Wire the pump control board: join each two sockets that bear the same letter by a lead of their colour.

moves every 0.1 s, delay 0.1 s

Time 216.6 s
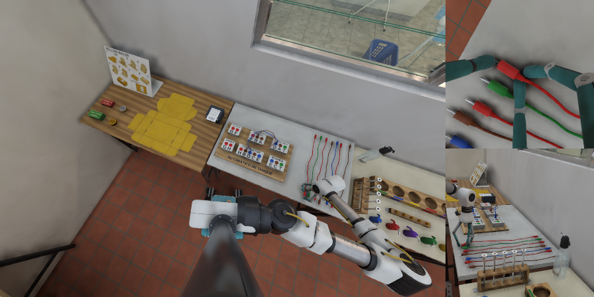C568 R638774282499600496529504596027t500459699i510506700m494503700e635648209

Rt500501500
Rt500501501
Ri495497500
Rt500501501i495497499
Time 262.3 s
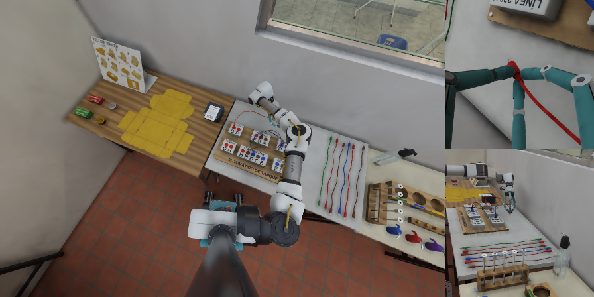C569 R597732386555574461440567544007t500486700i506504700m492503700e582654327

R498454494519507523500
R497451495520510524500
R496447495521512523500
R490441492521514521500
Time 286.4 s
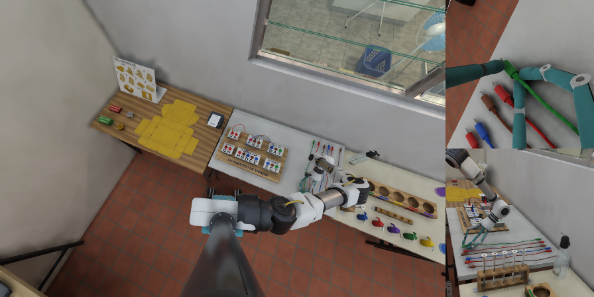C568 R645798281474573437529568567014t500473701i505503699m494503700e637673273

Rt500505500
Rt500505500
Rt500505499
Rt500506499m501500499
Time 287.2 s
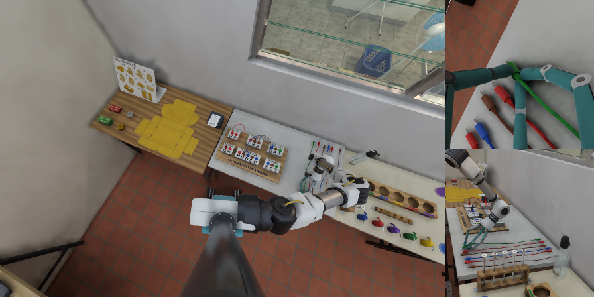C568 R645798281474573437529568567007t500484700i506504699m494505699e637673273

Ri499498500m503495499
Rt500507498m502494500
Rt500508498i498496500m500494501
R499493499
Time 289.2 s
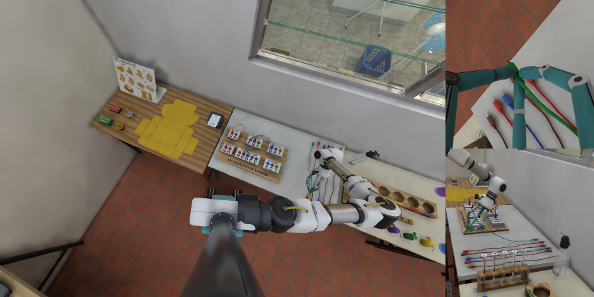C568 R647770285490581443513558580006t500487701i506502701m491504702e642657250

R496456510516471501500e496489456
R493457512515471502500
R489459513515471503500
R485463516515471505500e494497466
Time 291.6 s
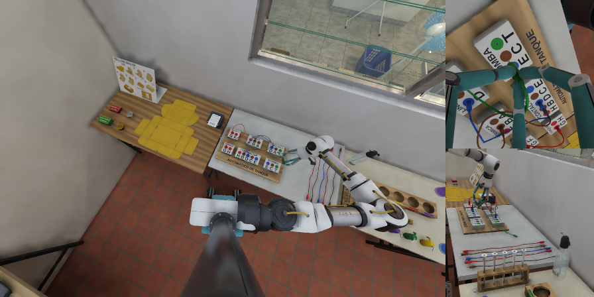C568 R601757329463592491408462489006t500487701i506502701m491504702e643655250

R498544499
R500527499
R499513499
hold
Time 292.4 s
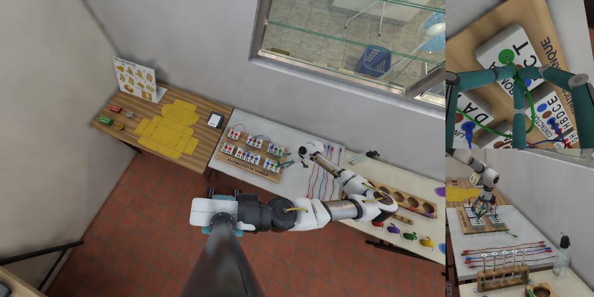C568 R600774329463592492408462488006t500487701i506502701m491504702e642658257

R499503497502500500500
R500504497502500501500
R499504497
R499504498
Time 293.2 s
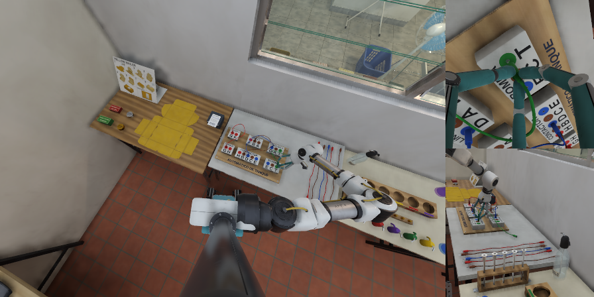C568 R600778329462592494409461488006t500487701i506502701m491504702e642659257

R498502499
R499502499
hold
R499500499
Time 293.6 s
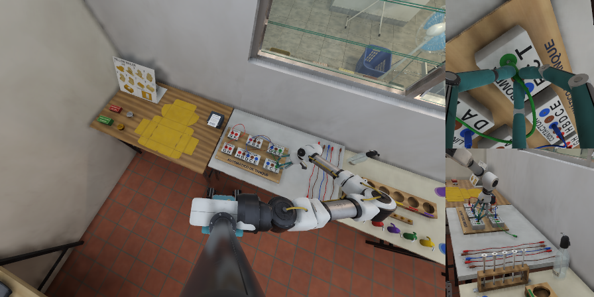C568 R600779329462592494409461488006t500487701i506502701m491504702e642659258

hold
hold
R497498498501500493500
R496498498502500486500
R494497498503500481500
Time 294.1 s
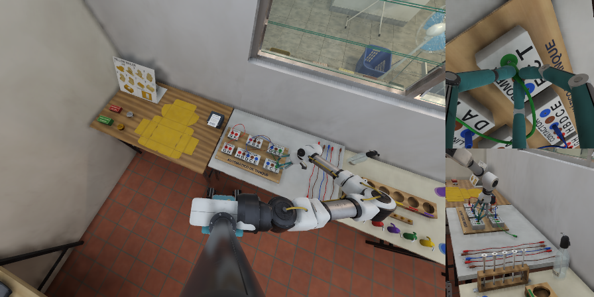C568 R600779329463593494408463488006t500487701i506502701m491504702e642659258

R493497499503500480500t500503498i501503499
R494497500503500481500i501504499m503495498
R494498501503500482500i501505499m503495499
R494498500503500484500t500503499i499500500
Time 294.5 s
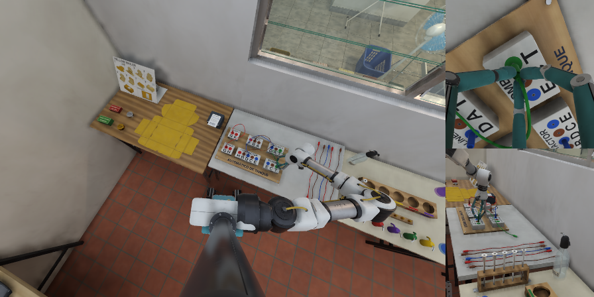C568 R600779329483599497402483487006t500489699i506504700m492503701e642660258

R495498500503500487500i499498500e499502509
R497499499502500491500t500504500i499497500
R498499500
hold
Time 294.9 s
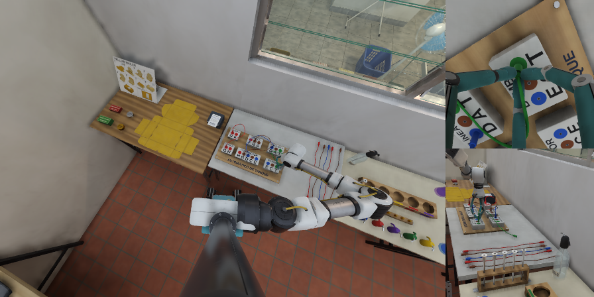C568 R600779329499600500401499486005t500489699i506504700m492503701e642661261

hold
hold
Rt500506499
Rt500507498i499497500
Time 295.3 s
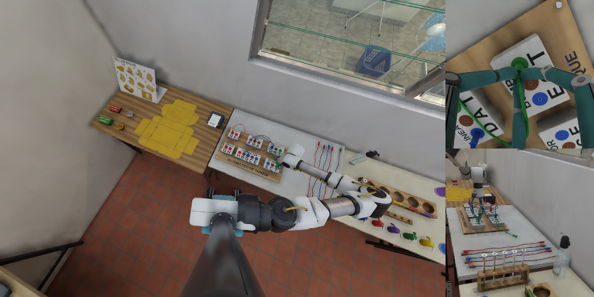C568 R600779329501600500401501486004t500490700i506504700m492503702e642661261

Rt500508498i499496500
Rt500508497i498495499
Rt500508497i497494498
Rt500508497
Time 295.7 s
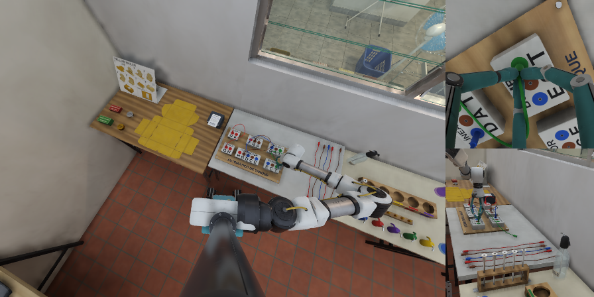C568 R600779329501600500401501486003t500492700i506504700m492504702e642661261

hold
hold
hold
R499501498
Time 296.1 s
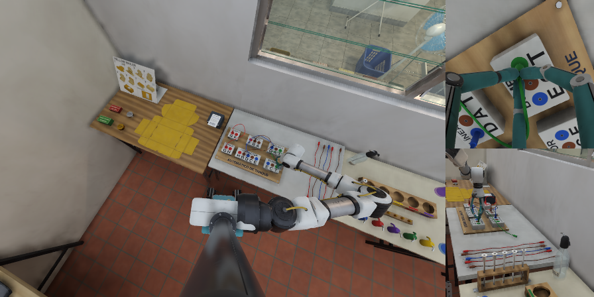C568 R600779329501600500401501486003t500492699i506503700m491504702e642661261

R500504498
R500507497
R500508497
R499508497
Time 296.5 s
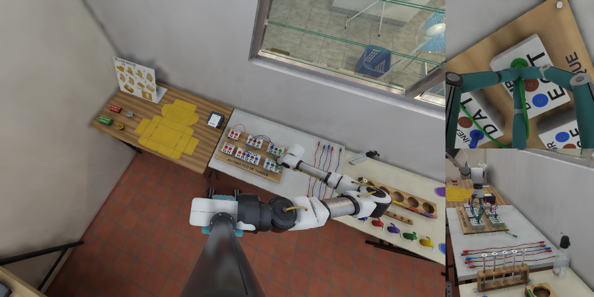C568 R600780329501600501401501486003t500492699i506502700m491504702e642661261

R499510496t500505499i499501500
R500511496
R500512495
R500510497m502497500
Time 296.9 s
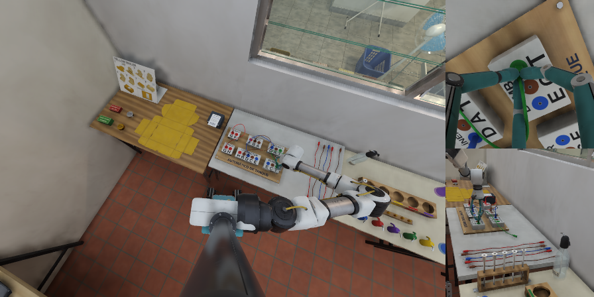C568 R601782329501600501401501486004t500492699i507503700m491504701e642662262

R499508496m502497500
R500503497t500504499
R500498498
R499498499
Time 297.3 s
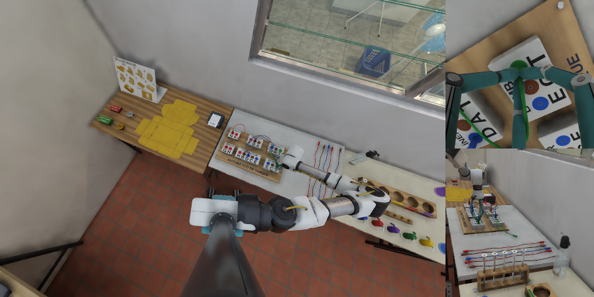C568 R601782329501600501401501486004t500492699i506504700m490504702e643662262

R499498499m502498500
hold
hold
Rt500497499i503502499m497501500
Rm496502500
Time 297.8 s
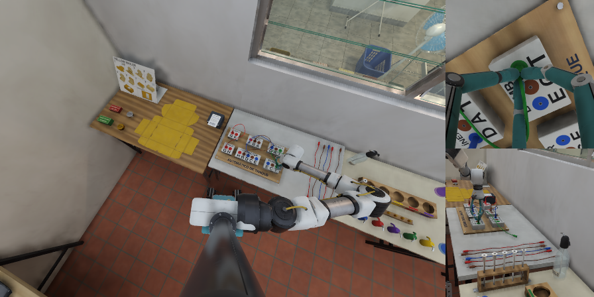C568 R601782329501600500401501486004t500493700i507504700m490505702e642662262

hold
R499499499t500497499i505502501m497502500
Rt500496500i504502501m500501500
Rt500495501m500501499
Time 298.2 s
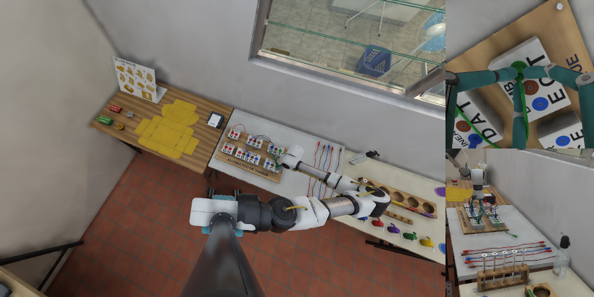C568 R600782328500600500401500486012t500489698i510506699m486506702e642662262

Rt500494501m500501499
Rt500495501m499501499
Rt500495500m500501499
Rt500495500
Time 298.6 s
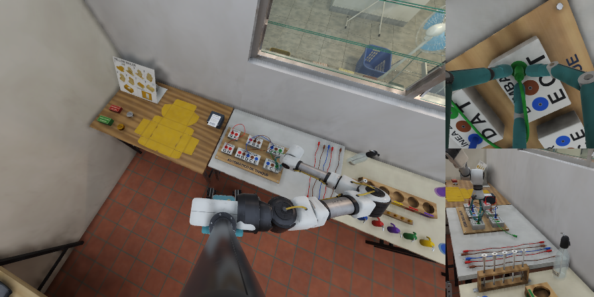C568 R600782329500600500401500486020t500482699i513508700m486507701e642662262

Rt500495500
Rt500494500m500500499
Rt500494500
Rt500494501
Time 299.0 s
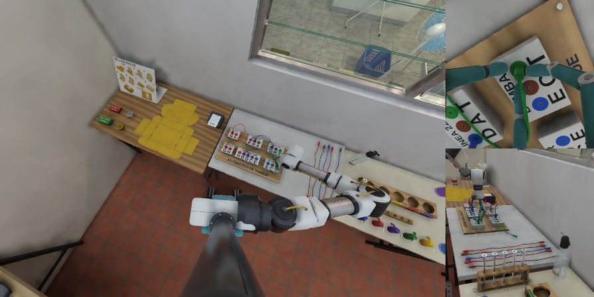C568 R600782329500600500401500486024t500475699i513508700m487508700e642662262

R499492499t500494500
R499481499t500494500
R499466499t500495500
R498452499t500494500
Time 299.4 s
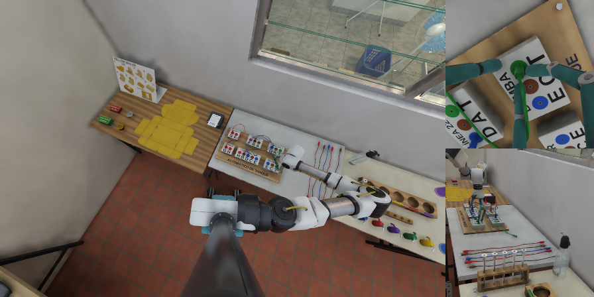C568 R600780328500600500401500486029t500467700i513508700m487508699e642661261

R499442500t500494500
R501436501t500496500
R508435504499499500500
R518439509499498500500
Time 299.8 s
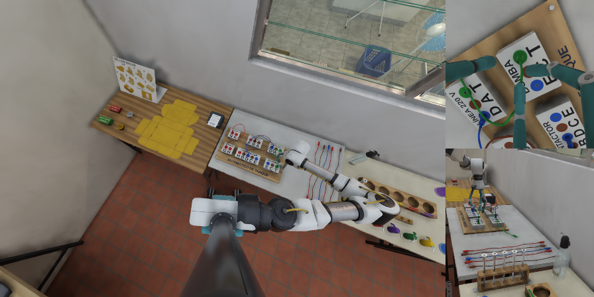C568 R601763329501600501401501486034t500460700i513508700m487508699e643657254

R532449515499497499500
R544464522500497499500
R553478527500497499500
R557489529500497499500
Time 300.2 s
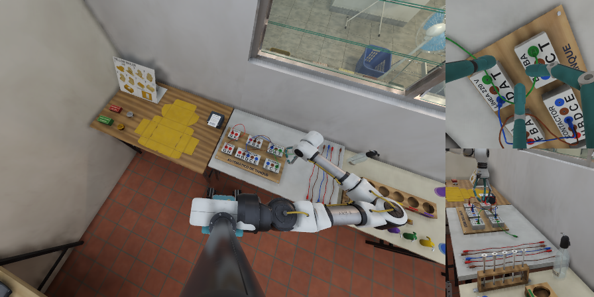C568 R610746334501600500401501484034t500460700i513508700m487508699e643655250

R559495530500496499500
R559498530
R559499530501497498500
R560500530501497498500
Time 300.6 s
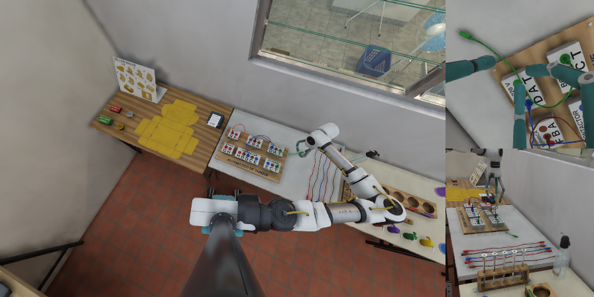C568 R629744344501600500402501480034t500460700i513508700m487508699e643654254

R559503530501497498500
R559506530501497498500
R556511528501497498500
R553517526501497498500
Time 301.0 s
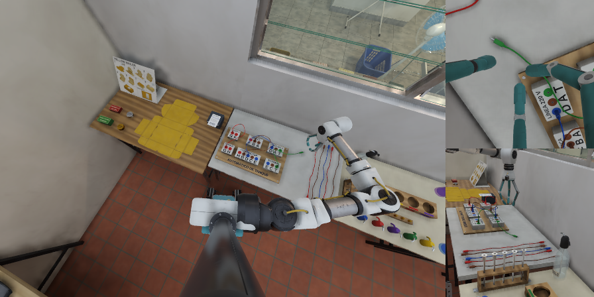C568 R649746354502600500403502477034t500460700i513508700m487508699e642656263

R542522521e492500537
R527527513
R514523507
R505514501
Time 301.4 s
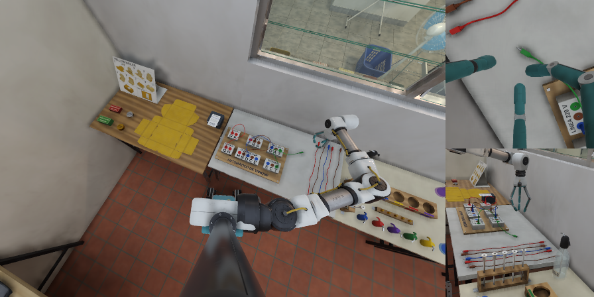C568 R664753362503600501403503474034t500460700i513508700m487508699e639656274

hold
hold
hold
hold
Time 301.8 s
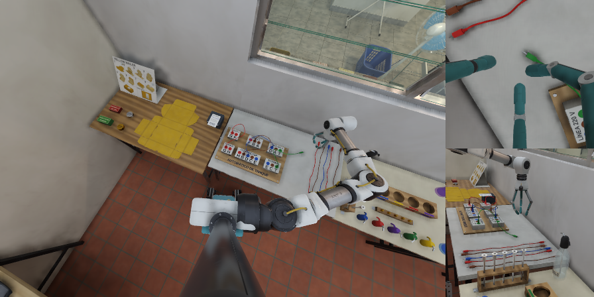C568 R665757363504600501403504474034t500460700i513508700m487508699e638657275

R495507499
R492517498
R487530498
R485539497
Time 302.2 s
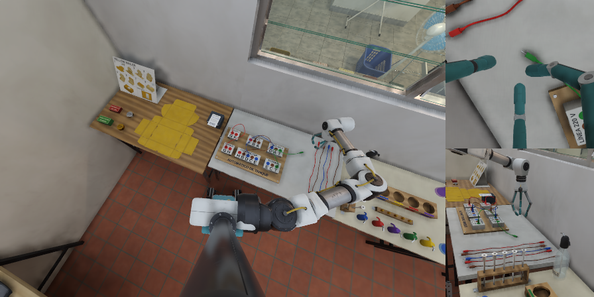C568 R664761363504600501403504474034t500460700i513508700m487508699e638658276

R482546497500501500500
R481551496500502500500
R481551496
R481549496e491517518
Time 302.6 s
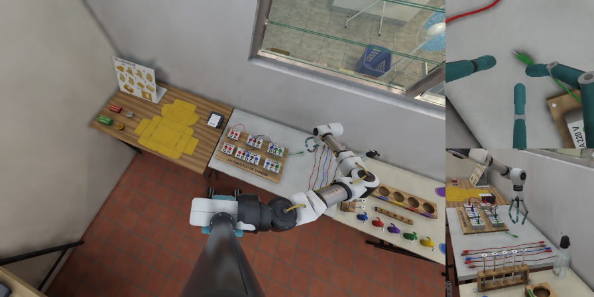C568 R659776362504600501403504475034t500460700i513508700m487508699e637662279

R484541496e492517516
R487532497e492513514
R491520498e494511510
hold
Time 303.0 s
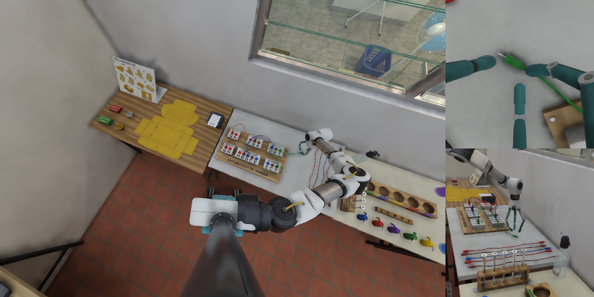C568 R654790361504600501403504476034t500460700i513508700m487508699e635667283

hold
hold
hold
R500503499500501499500
R500509499500502499500
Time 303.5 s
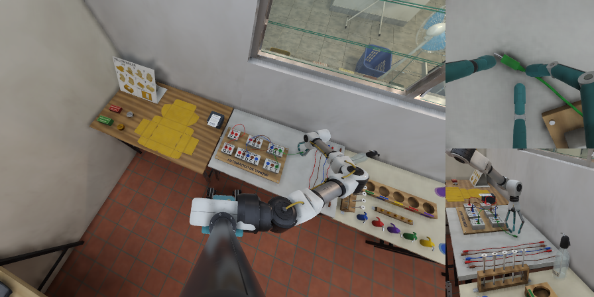C568 R654792361504600501403504476034t500460700i513508700m487508699e634668284

R501513498500503499500
R500515498
R500512498
R499509499
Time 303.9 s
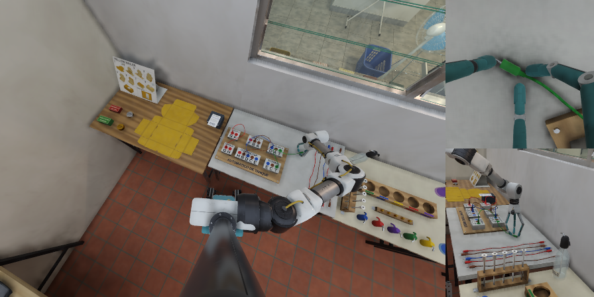C568 R654797361504600501402504478034t500460700i513508700m487508699e633670285

R499505499
hold
hold
hold
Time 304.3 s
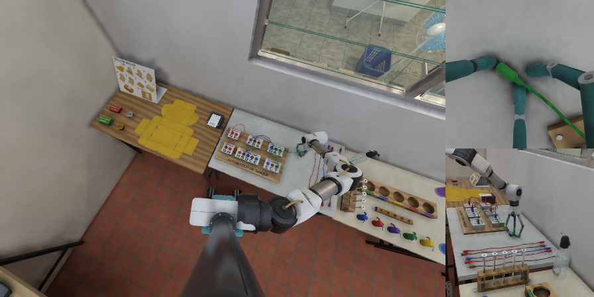C568 R655799361505600501402505478034t500460700i513508700m487508699e632672287

Rt500501499i500500499
hold
hold
hold
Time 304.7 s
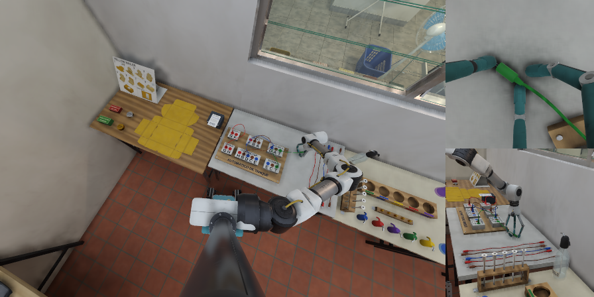C568 R655799361505600501402505479034t500460699i513507699m487508699e632672287

Rt500500501i497498501m504498501
Rt500499501m503498501
Rt500500502m503498501
Rt500500501i496498500m504498500
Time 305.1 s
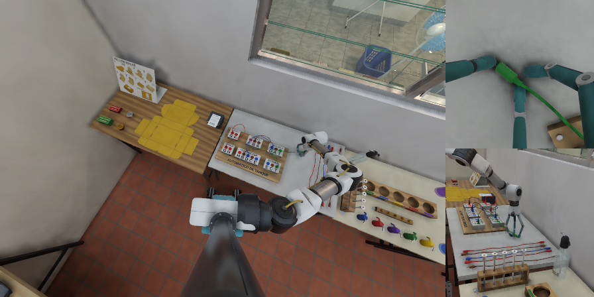C568 R655799361505600501402505479030t500460700i511506700m489506700e632672287

Rt500501500i496498500m504498500
Rt500500499i496498500m505497500
Rt500498498m503498499
R498498499
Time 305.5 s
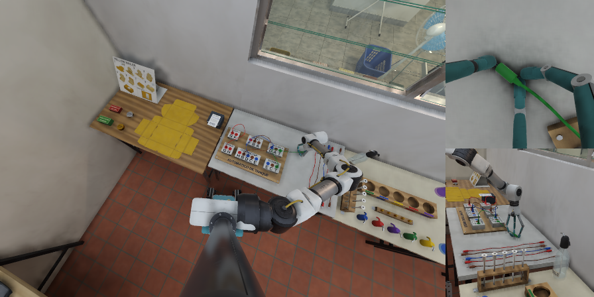C568 R655799361505600501402505479023t500460700i506504700m494503700e632672287

Rt500500499
Rt500501500i499500499
Rt500501501i498499499
Rt500501501m500501500
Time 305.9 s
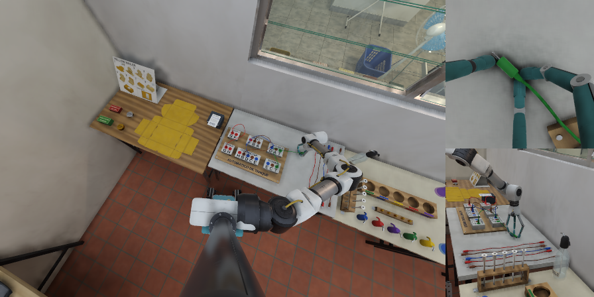C568 R655800361505600501402505479023t500459699i506503700m495503700e632672287

Ri499500500
hold
hold
Ri501500500
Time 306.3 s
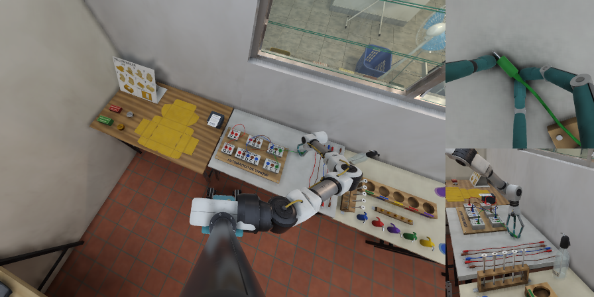C568 R655800361504600501402505479023t500460699i505503700m494504700e632672287

R499497498501500496500i501500500
R500497498502500490500i500499500
R499497498503500484500i499500500
R498497499504500480500
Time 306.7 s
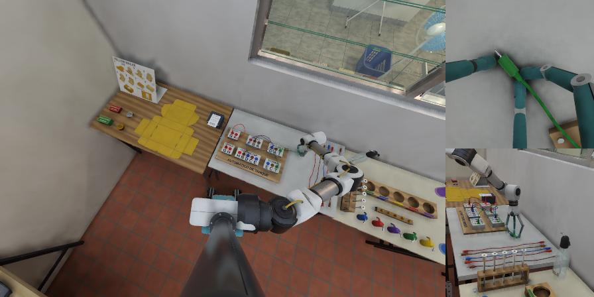C568 R655799361511599502403511479023t500460699i506503700m494504700e633672286

R498497500505500479500
R499497500505500478500
R499498500505500482500
R498498500
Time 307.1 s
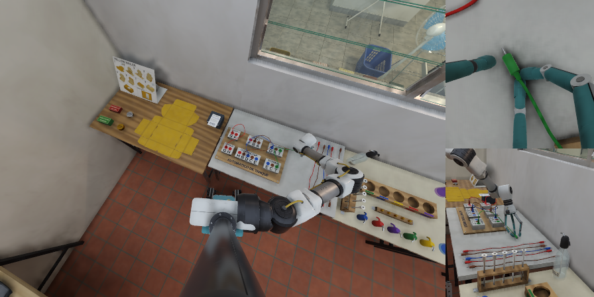C568 R657799361534594506408534480023t500460699i506503700m494504700e634672284

hold
hold
hold
hold
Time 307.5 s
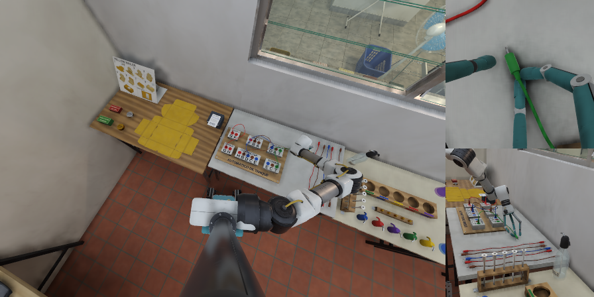C568 R657799362540591509411541481023t500460699i506503700m494504700e633673284

R499497500500507500500
R499497500500515500500
R499498501500520500500e490505520
R499498501500522499500
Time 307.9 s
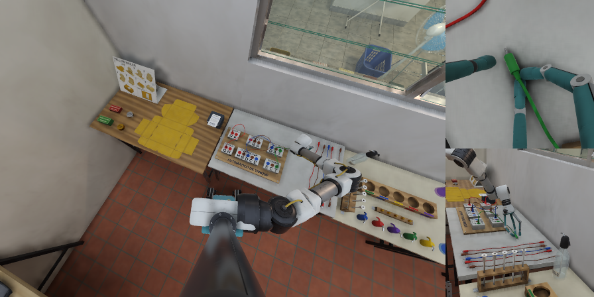C568 R658799362540591505409540489023t500460699i506503700m494504700e633674285

R500498501500523499500
R500498500500523500500
R500498500500524500500
R500498500500522500500m500499500
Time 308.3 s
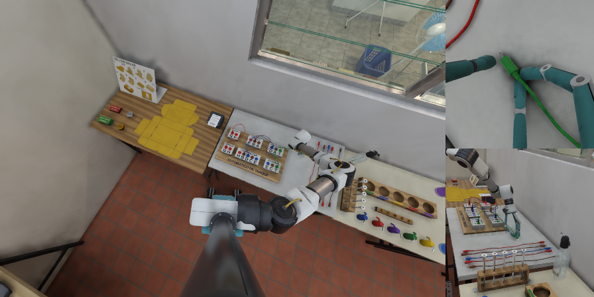C568 R658799361540591494410541513023t500460699i506503700m494504700e630675291

R499497500500516500500
hold
hold
hold
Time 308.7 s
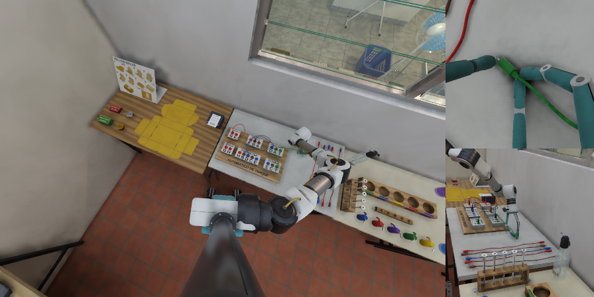C568 R658799361539591488413541528023t500460699i506503700m494503700e627677295

hold
R499498499
hold
hold
